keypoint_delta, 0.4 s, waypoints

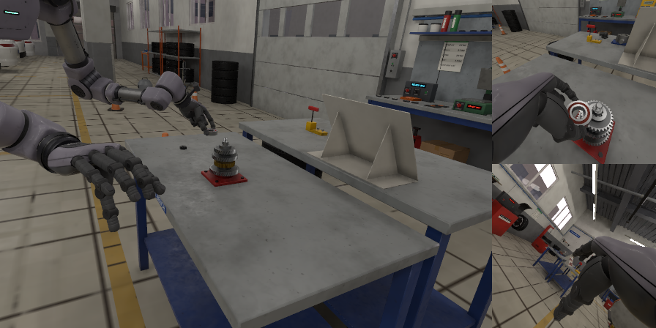R -151 225 407, 59 70 -40, 63 -71 -33, 96, tips 15 -12 123, 26 105 124, 5 106 125, -16 106 122, -40 102 103. L -119 296 1160, 51 85 -17, -20 -7 -98, 30, tips 14 -14 124, 23 -74 126, 5 -45 63, -12 -43 55, -28 -40 51. Base. Camera 484, 2 34 94, 100 -7 0

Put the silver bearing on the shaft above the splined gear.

R500500500 L551492500504501516498498487t502482497i499518496m500501501r500500500l500500500 B500500500
